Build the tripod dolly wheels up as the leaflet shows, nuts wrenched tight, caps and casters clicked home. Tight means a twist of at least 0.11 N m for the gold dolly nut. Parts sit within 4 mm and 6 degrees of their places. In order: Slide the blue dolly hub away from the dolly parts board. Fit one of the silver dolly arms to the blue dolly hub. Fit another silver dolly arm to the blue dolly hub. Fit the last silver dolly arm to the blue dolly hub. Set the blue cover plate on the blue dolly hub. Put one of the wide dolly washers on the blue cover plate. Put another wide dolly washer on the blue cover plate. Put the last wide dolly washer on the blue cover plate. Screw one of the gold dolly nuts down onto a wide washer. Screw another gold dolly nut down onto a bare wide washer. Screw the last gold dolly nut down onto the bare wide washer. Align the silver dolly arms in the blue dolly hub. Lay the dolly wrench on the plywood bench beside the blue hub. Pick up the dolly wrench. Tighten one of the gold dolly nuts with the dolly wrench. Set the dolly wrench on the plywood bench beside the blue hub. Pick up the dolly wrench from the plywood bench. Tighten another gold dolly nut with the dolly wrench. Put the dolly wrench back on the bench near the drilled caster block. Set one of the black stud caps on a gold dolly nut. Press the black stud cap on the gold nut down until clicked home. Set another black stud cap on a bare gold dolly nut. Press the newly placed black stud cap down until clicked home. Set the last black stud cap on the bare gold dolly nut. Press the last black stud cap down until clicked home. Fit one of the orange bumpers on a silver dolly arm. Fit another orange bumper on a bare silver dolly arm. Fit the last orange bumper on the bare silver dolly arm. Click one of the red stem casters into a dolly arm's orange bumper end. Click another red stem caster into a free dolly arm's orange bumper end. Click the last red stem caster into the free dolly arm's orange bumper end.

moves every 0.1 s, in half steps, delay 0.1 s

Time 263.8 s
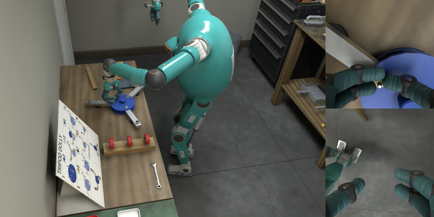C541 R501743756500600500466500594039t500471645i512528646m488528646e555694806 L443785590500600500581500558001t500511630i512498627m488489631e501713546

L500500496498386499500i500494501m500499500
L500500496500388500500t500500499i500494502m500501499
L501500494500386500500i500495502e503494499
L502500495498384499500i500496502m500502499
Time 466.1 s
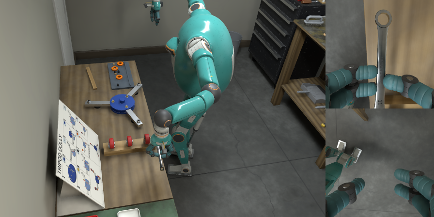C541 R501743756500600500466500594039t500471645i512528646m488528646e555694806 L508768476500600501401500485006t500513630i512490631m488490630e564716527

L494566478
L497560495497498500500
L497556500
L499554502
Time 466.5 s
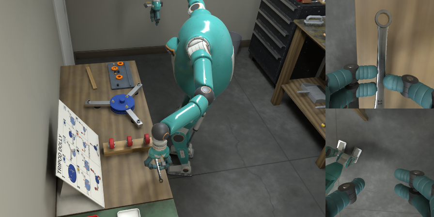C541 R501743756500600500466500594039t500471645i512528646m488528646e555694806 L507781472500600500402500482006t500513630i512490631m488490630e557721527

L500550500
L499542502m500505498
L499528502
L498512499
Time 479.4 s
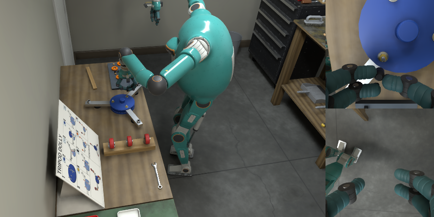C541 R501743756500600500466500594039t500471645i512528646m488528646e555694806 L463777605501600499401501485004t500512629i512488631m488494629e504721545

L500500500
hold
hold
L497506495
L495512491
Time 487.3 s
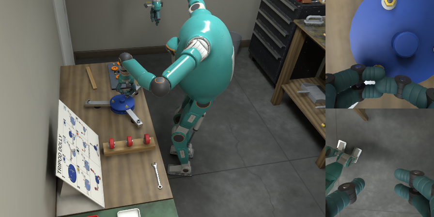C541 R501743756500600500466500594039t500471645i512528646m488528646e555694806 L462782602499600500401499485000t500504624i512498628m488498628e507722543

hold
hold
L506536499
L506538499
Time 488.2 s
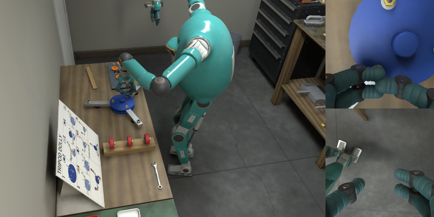C541 R501743756500600500466500594039t500471645i512528646m488528646e555694806 L462782602499600500401499485000t500504623i512498627m488498627e507722543

L506510499
L506504499
L504500501
Li500503499
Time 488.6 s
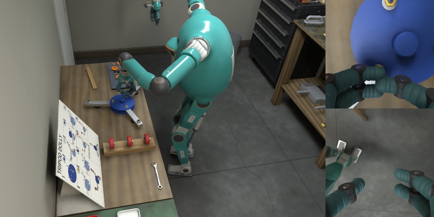C541 R501743756500600500466500594039t500471645i512528646m488528646e555694806 L462782602500600500401500485000t500504626i512498629m488498628e507721543

hold
hold
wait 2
L500504500t500501500i500499499m500499499
Lt500508502i500492501m500492501
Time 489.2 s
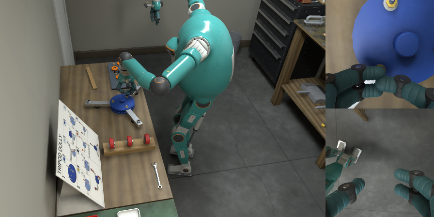C541 R501743756500600500466500594039t500471645i512528646m488528646e556694806 L463781602500600500401500485000t500504627i512498629m488497629e507721543

Lt500512503i500488501m500488501
Lt500512503i500489501
Lt500511503m500493501
L500504500
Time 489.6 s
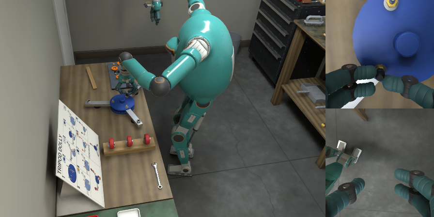C541 R501743756500600500466500594039t500471645i512528646m488528646e555694806 L463781602500600500401500485010t500514629i512487630m488487630e507721543

Lt500502500
Lt500499500
L500500500t500498500
L500498500
L500484500
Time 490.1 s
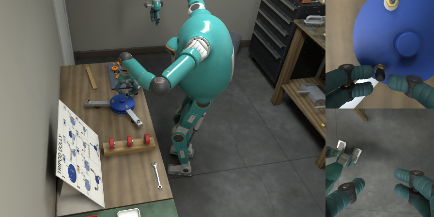C541 R501743756500600500466500594039t500471645i512528646m488528646e555694806 L463781602500600500401500485015t500517630i512485630m488485631e507721543

L499470504500498500500
L492468529500486500500
L486478557500474500500
L481490576498466499500
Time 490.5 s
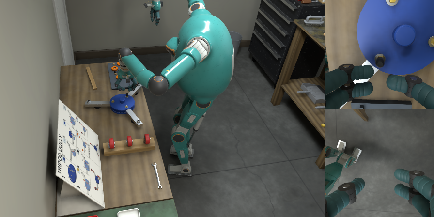C541 R501743755500600500466500594039t500471645i512528646m488528646e555694806 L462776606500600500402500478015t500517630i512485630m488485631e505720544

L478498580498464499500
L477500581500462500500
L480500581500462500500
L479500582500462500500
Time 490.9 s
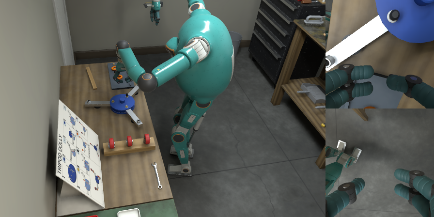C541 R501743756500600500466500594039t500471645i512528646m488528646e555694806 L457775623500600500412500453015t500517630i512485630m488485631e493726556

L479502582500464500500
L479502582500464500500e456494570
L479502582500462500500e459486572
L478500580500462500500e465494574
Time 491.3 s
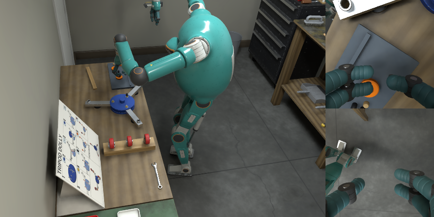C541 R501743756500600500466500594039t500471645i512528646m488528646e555694806 L452775641500600500428500430015t500517630i512485630m488485631e482728572

L480500581500464500500
L480502581500464500500
L478506580500464503500
L480526571500468503500
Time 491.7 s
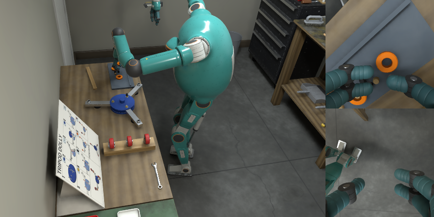C541 R501743756500600500466500594039t500471645i512528646m488528646e555694806 L447775658501600500450500413015t500517630i512485630m488485631e475728589

L486546557500474500500
L491550534500484500500
L496540512
L499522502
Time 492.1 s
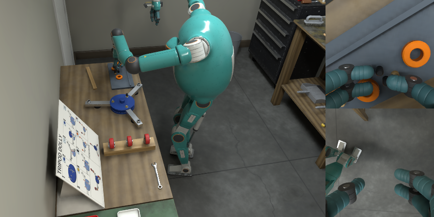C541 R500743756500600500466500594039t500471645i512528646m488528646e555694806 L445784669500600499465500406015t500517630i512485630m488485631e474731601

hold
hold
hold
L500504500
L500508500500498500500
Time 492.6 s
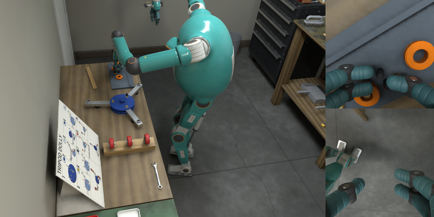C541 R501743756500600500466500594039t500471645i512528646m488528646e555694806 L445786669500600500465500406015t500517630i512485630m488485631e474733601

L500510500500496500500
L498510499501496498500
L498512499503496500500
L500512500
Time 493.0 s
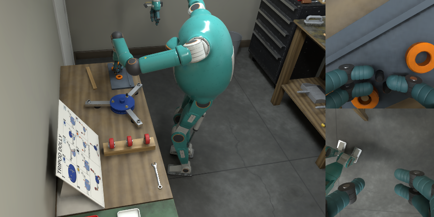C541 R501743756500600500466500594039t500471645i512528646m488528646e555694806 L444788669501600500467501406015t500517630i512485630m488485631e474734601

L500512500
L500512500
L500510500
hold
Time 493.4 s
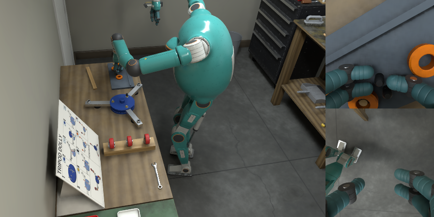C541 R501743756500600500466500594039t500471645i512528646m488528646e555694806 L444790669500600501468501405015t500517630i512485630m488485631e475735601

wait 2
Lt500495500i500505500m500505500
hold
Lm500505500
Lt500496500i500505500m500505500
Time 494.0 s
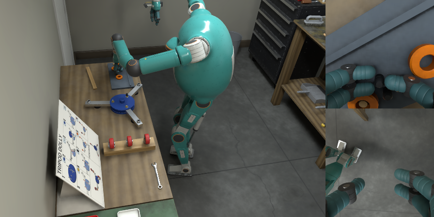C541 R501743756500600500466500594039t500471645i512528646m488528646e555694806 L444791669500600501468501405009t500513630i512488630m488488631e475736601

Lt500502500m500500499
Li500505500m500499499
Lt500500499i500499500m500502499
Lt500496498i500500499m500504499
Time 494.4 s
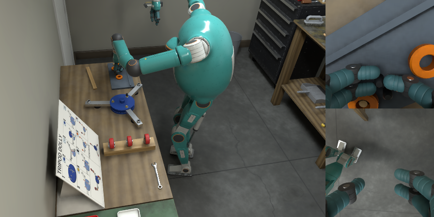C541 R501743756500600500466500594039t500471645i512528646m488528646e555694806 L444790669500600501468501405006t500514630i512493630m488488631e475736601

Lt500494497i500501498m500505498
Lm500505498
Lt500496498i500502499
hold
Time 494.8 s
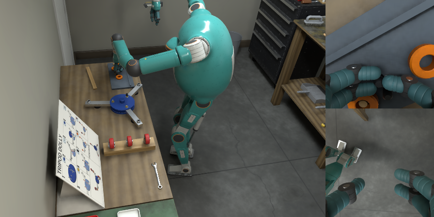C541 R501743756500600500466500594039t500471645i512528646m488528646e555694806 L444790669500600501468501405004t500512629i512493629m488489631e475736601

hold
L500484500m500506497
L500466500
L498442496
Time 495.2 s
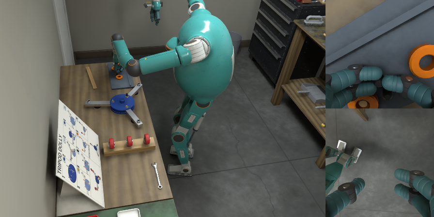C541 R501743756500600500466500594039t500471645i512528646m488528646e555694806 L444789669500600501468501405003t500511629i512494629m488489631e475735601

L500428487
L499436456
L498460422
L498484402
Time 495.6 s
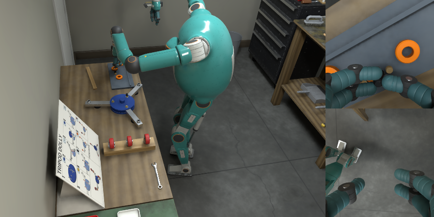C541 R501743756500600500466500594039t500471645i512528646m488528646e555694806 L444776664500600501468501405003t500511629i512495629m488489631e474728597

L497494396501502498500
L497500396
L498500399503502500500
L498502399
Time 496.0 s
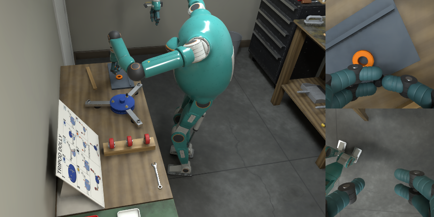C541 R501743756500600500466500594039t500471645i512528646m488528646e555694806 L444774643500600502467502406003t500511629i512495629m488489631e479727578

L497502396
L496500398501500498500
L498500399
L497502396503502500500t500497499m500507496
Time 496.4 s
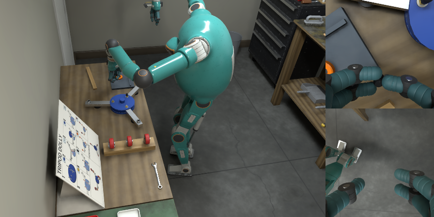C541 R501743756500600500466500594039t500471645i512528646m488528646e555694806 L444774621500600503466503406003t500511629i512495629m488489631e488725561

L498502399
L497504404
L497510416500500500500
L499518443
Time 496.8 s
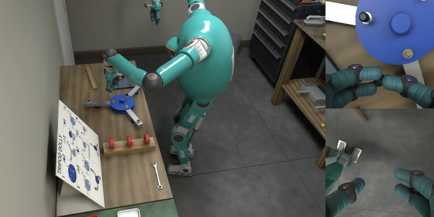C541 R501743756500600500466500594039t500471645i512528646m488528646e555694806 L443774599500600504465504406003t500511629i512495629m488489631e499721549

L501522470
L499516489
L500506497500500500500
L500500500
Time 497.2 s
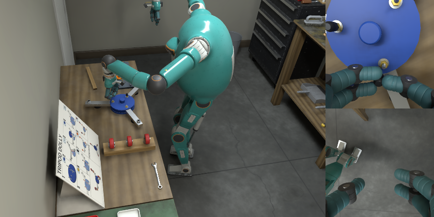C541 R501743756500600500466500594039t500471645i512528646m488528646e555694806 L443778591500600505465504406003t500511629i512495629m488489631e503720545

hold
hold
L502504497502500501500
L508508493502500504500
L510510490502502504500
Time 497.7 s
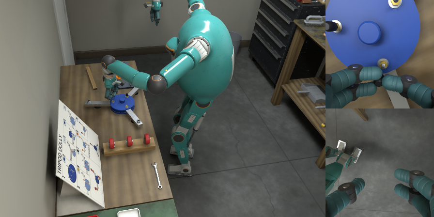C541 R501743756500600500466500594039t500471645i512528646m488528646e555694806 L443778590500600505465505406003t500511629i512495629m488489631e504720545

L509508492502502504500
L504506495
hold
hold
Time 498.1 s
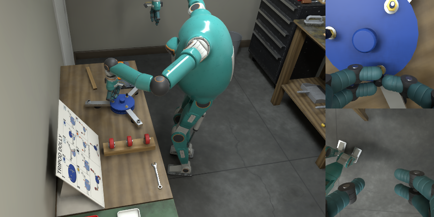C541 R501743756500600500466500594039t500471645i512528646m488528646e555694806 L445780589498600506464505407003t500511629i512495629m488489631e507720543

L500500500
hold
L500504500
L500508500
L500512500
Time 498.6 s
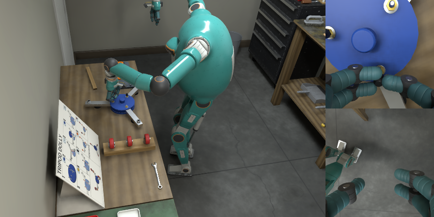C541 R501743756500600500466500594039t500471645i512528646m488528646e555694806 L445780589497600506464505407003t500511629i512495629m488489631e507720543

L500512500t500497500i500501500m500507495
hold
L501504498
hold
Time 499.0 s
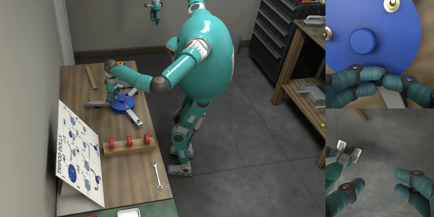C541 R501743756500600500466500594039t500471645i512528646m488528646e555694806 L445782589497600506464505407002t500511630i512495628m488489631e507721543

L500500500
hold
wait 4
Lm500507496
Lt500499499m500503498
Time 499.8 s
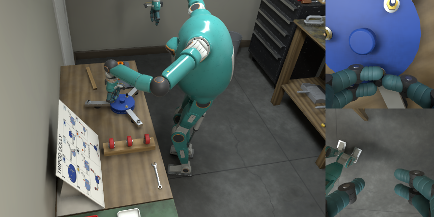C541 R501743756500600500466500594039t500471645i512528646m488528646e555694806 L445782589497600506464505407002t500511630i512495628m488489631e507721543

Lt500501500m500499500
Lt500502500i500498500m500498500
Lt500503500i500497500m500497500
Lt500504500i500495500m500496500
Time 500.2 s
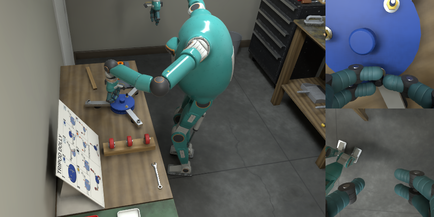C541 R501743756500600500466500594039t500471645i512528646m488528646e555694806 L445782589497600506464505407005t500513630i512495628m488488631e507721543

Lt500504500i500492501m500496500
Li500493502m500498500
Li500494502
hold
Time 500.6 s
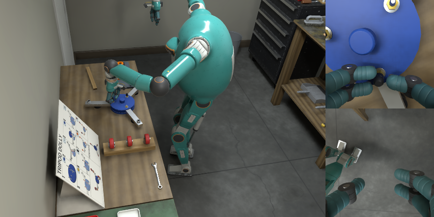C541 R501743756500600500466500594039t500471645i512528646m488528646e555694806 L445782589497600506464505407014t500517630i512487630m488484631e507721543

hold
L500498500
L500492500
L500486500
L500482500
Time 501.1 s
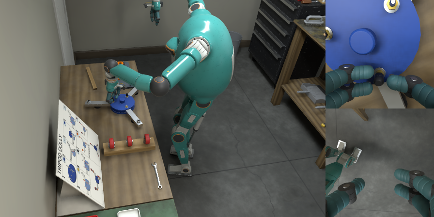C541 R501743756500600500466500594039t500471645i512528646m488528646e555694806 L445782589498600506464505407016t500517630i512485630m488484631e507721543

L500486500
hold
hold
Lt500498500i500501500m500501500
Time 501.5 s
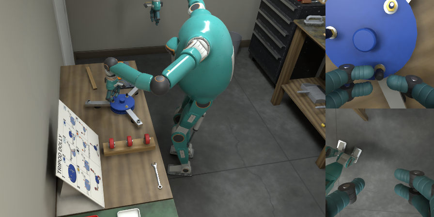C541 R501743756500600500466500594039t500471645i512528646m488528646e555694806 L445779589497600506464505407016t500517630i512485630m488484631e507719543

L499500502498500499500t500493500i500505500m500505500
L496498505494500498500
L495498506490500497500i500505500m500505500
L495500503491500498500t500496500i500505500m500505500
L498500503496500499500t500497500i500505500m500505500
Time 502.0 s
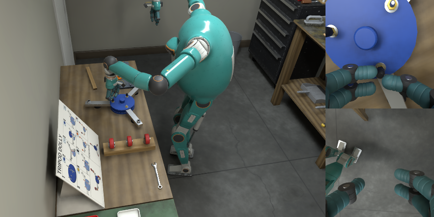C541 R501743756500600500466500594039t500471645i512528646m488528646e555694806 L444779589499600502464502407005t500511630i512489631m488489631e505720544

L500500500498500499500t500496500i500505500m500505500
Lt500500499i500501500m500501499
Lt500498498i500502499m500502499
L500502500t500496497i500504498m500504498
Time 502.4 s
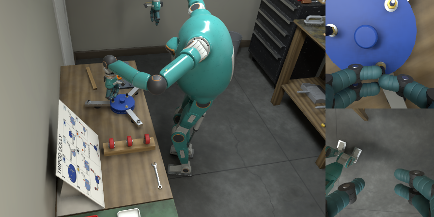C541 R501743756500600500466500594039t500471645i512528646m488528646e555694806 L444779590500600500464500407000t500508630i512494631m488494631e504720545

L500506500t500494496i500505497m500506497
L500510500t500495497
L498512499t500497499i500502499m500502499
L497512500t500501501i500500501m500499501
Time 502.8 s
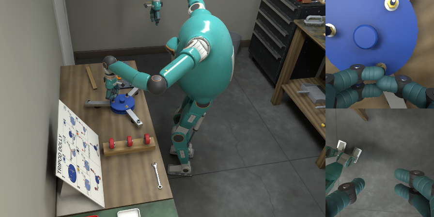C541 R501743756500600500466500594039t500471645i512528646m488528646e555694806 L444780590500600500464500407000t500505627i512497629m488497629e504721545

hold
L500500500t500499500i500502499m500502499
Lt500496498i500504498m500504498
hold
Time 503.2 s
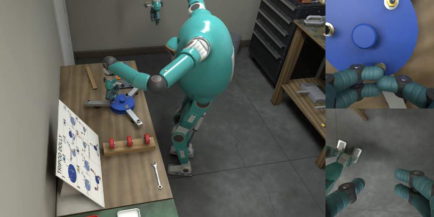C541 R501743756500600500466500594039t500471645i512528646m488528646e555694806 L444780589500600500464500407000t500505628i512496630m488496630e503721546

hold
L502500501
hold
Lm500503498
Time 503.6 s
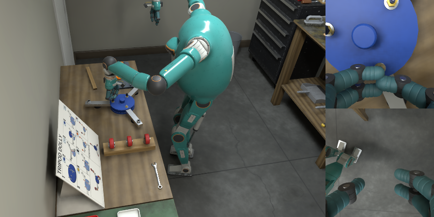C541 R501743756500600500466500594039t500471645i512528646m488528646e555694806 L444781589500600500464500407000t500504627i512497629m488497629e503721545

Lt500498499i500502499m500502499
L500504500t500501501i500500501m500500501
L500510500
L502514501t500500501i500501500m500501500
L502518501t500497500i500502499m500502499
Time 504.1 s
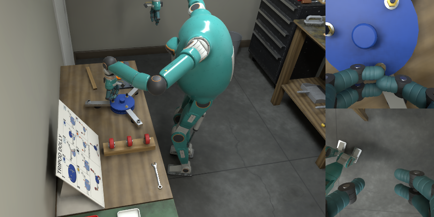C541 R501743756500600500466500594039t500471645i512528646m488528646e555694806 L444781590499600500464500407000t500505627i512497630m488496630e504721546

L500522500t500496499i500503498m500504498
L502526501
L502526501
hold
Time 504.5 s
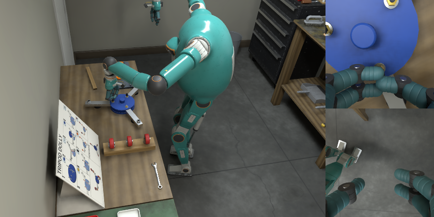C541 R501743756500600500466500594039t500471645i512528646m488528646e555694806 L443781589499600500464500407000t500504626i512497628m488497629e504722546

L503524502
hold
hold
L503526502
L503530502
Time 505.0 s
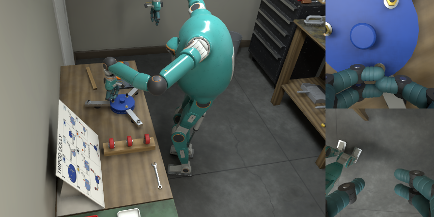C541 R501743756500600500466500594039t500471645i512528646m488528646e555694806 L443781589499600500464500407000t500504625i512497628m488498629e504722546

L503532502
hold
hold
L503532502
L503534502
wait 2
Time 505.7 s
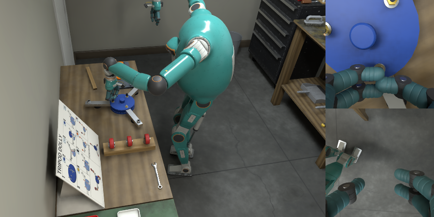C541 R501743756500600500466500594039t500471645i512528646m488528646e555694806 L443782589498600500464499407000t500504625i512497627m488498628e504722546

L502538501
L503540502
L503540502
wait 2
L503534502
